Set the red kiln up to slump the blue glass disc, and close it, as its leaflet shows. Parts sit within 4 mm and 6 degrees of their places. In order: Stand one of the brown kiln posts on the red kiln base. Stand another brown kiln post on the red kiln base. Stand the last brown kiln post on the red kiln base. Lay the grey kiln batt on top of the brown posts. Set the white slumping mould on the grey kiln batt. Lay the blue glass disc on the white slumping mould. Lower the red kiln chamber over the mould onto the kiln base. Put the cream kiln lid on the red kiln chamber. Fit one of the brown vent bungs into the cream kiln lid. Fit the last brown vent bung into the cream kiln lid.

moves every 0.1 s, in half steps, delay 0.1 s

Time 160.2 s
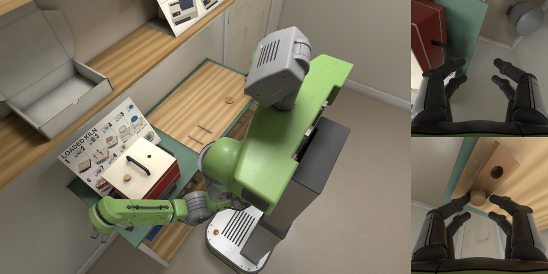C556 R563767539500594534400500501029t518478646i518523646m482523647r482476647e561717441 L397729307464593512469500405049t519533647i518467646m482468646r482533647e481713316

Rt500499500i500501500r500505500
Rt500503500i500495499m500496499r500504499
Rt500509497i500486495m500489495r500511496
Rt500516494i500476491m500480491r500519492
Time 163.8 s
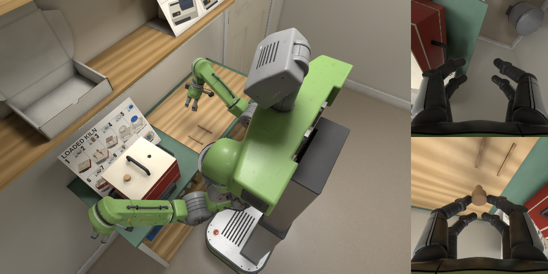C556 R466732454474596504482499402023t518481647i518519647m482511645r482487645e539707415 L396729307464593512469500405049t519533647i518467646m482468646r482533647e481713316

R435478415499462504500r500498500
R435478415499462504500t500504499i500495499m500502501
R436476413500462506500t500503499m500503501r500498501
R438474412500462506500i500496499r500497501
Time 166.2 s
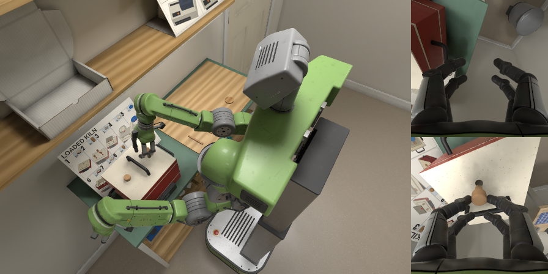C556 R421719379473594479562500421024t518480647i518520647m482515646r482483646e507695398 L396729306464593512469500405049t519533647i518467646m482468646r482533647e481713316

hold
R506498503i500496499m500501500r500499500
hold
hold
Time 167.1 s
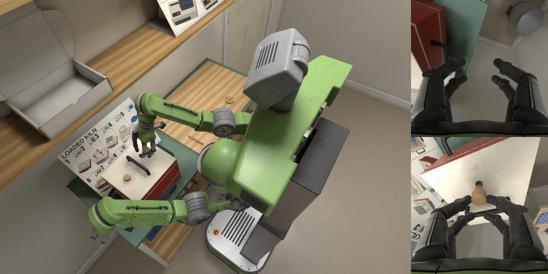C556 R421719380473594479562500421023t518480647i518519647m482515646r482483646e508695398 L396729306464593512469500405049t519533647i518467646m482468646r482533647e481713316

Rr500503499
R503502500t500504499i500494498m500501500r500499500
R501514499t500503499i500495499m500502501r500497501
R501528496t500502499i500496499m500503501
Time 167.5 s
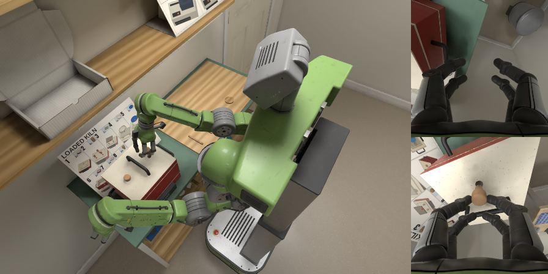C556 R421720380473594479562500421023t518480647i518519647m482513645r482485645e508696398 L396729306464593512469500405049t519533647i518467646m482468646r482533647e481713316

R501534496r500497501
R501532499500500500500i500497499m500502500
R501526501t500504499i500495498m500499500r500501500
R504522501t500506499i500492498m500497499r500504499
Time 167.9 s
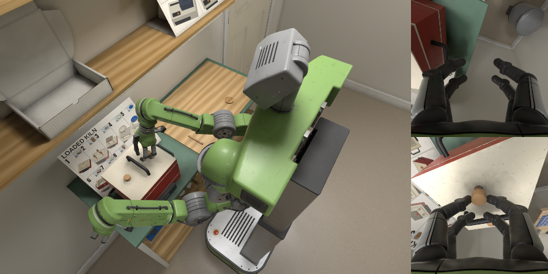C556 R421726379473594479562500421024t518480647i518520647m482515646r482483646e508699398 L396729306464593512469500405049t519533647i518467646m482468646r482533647e481713316

R504514501t500507498i500491497m500495498r500505498
Rt500506498
Rt500504498i500493498m500499500r500499500
Rt500503499i500495499m500503501r500497501
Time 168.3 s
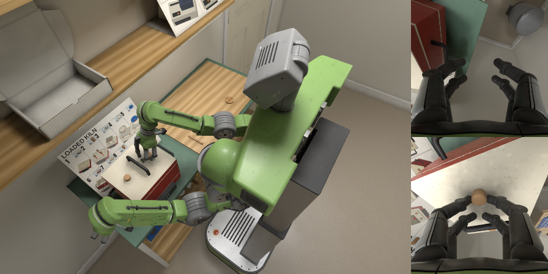C556 R421729379473594479562500421023t518480647i518519647m482512645r482486645e509701398 L396729306464593512469500405049t519533647i518467646m482468646r482533647e481713316

Rt500503499i500496499m500502501r500498501
Rt500501500i500499500m500500499r500501500
Rt500500501i500501500m500499499
Rt500499500i500501500m500500499r500500499
Rt500498499i500502499m500502500r500498499
Rt500497500i500502500m500503501r500497500
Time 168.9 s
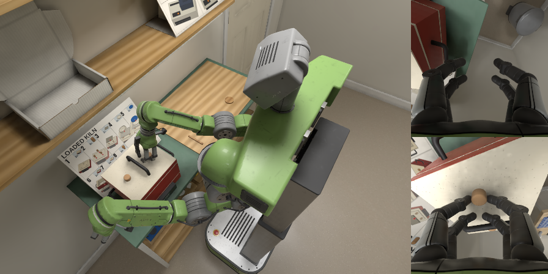C556 R421729379473594479562500421026t518479647i518521647m482513644r482486644e509701398 L396729306464593512469500405049t519533647i518467646m482468646r482533647e481713316

Rt500494500i500506500m500508501r500493501
Rt500493500i500507501m500512502r500490502
Rt500493499i500505500m500511501r500491501
Rt500498500i500504500m500507501r500493501
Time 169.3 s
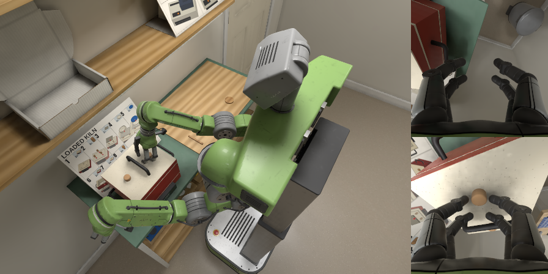C556 R421729379473594479562500421039t518471647i518526647m482523646r482477646e509701398 L396729306464593512469500405049t519533647i518467646m482468646r482533647e481713316

R503496500t500501500m500504501
R503478500
R506462503
R514458517500502500500i500499500
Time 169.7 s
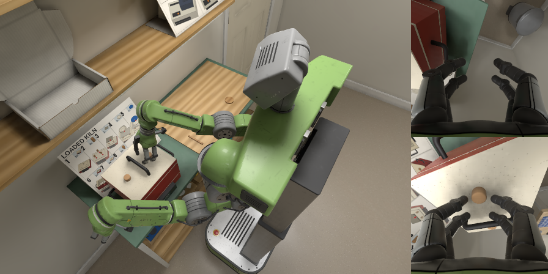C556 R421725379473594479562500421040t518472647i518529647m482527647r482473646e508698398 L396729306464593512469500405049t519533647i518467646m482468646r482533647e481713316

R527468532500504500500
R542472552500506500500
R555474567500510500500
R565476582500514500500e546502527
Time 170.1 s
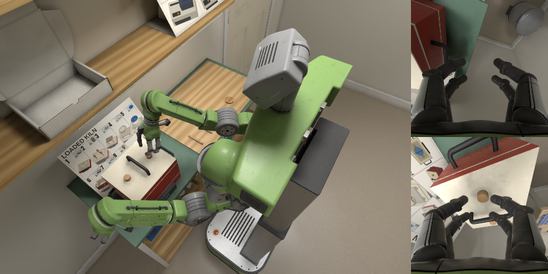C556 R428719389471594480558501418039t518472647i518528647m482527647r482473646e514697402 L396730306464593512469500405049t519533647i518467646m482468646r482533647e481713316

R569476589500516497500e543510528
R567480584500514497500
R556484574500512497500
R545488557501510499500
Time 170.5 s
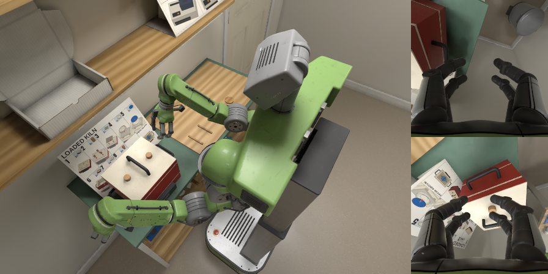C556 R441715406469594483549500413039t518472647i518527647m482527647r482473646e524698408 L396729307464593512469500405049t519533647i518467646m482468646r482533647e481714316

R535492545501506499500
R526498531
R517500519
R510500510
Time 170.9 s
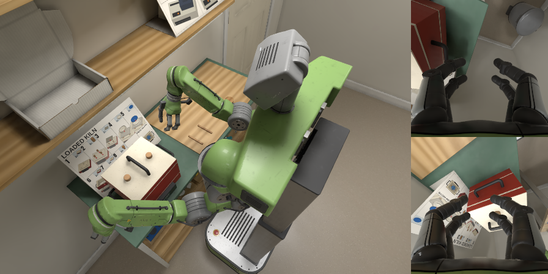C556 R446714414469594484546500411039t518472647i518527647m482527647r482473646e527700410 L396729306464593512469500405049t519533647i518467646m482468646r482533647e481714316

hold
hold
R503498500500502500500
hold
hold
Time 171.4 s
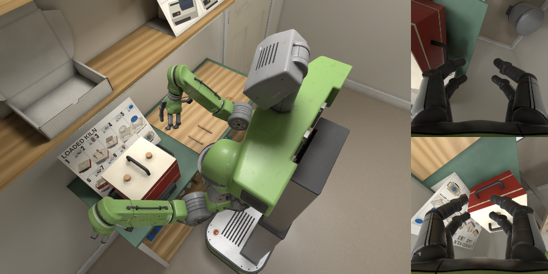C556 R446714414470594484546500411039t518472647i518527647m482527647r482473646e527700410 L396729306464593512469500405049t519533647i518467646m482468646r482533647e481714316

hold
hold
hold
hold
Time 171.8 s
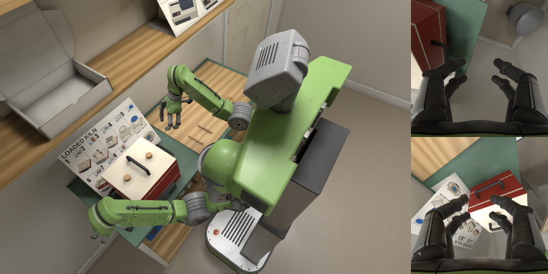C556 R446714414470594484546500411039t518472647i518527647m482527647r482473646e527700410 L396729306464593512469500405049t519533647i518467646m482468646r482533647e481714316

hold
hold
hold
hold
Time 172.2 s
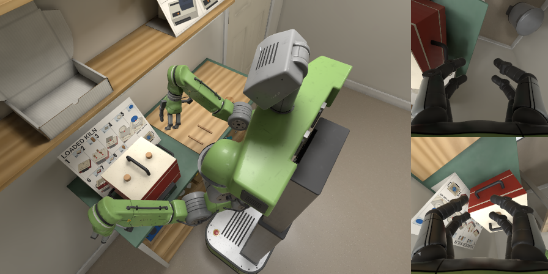C556 R446714414470594484546500411039t518472647i518527647m482527647r482473646e527700410 L396729306464593512469500405049t519533647i518467646m482468646r482533647e481714316

done
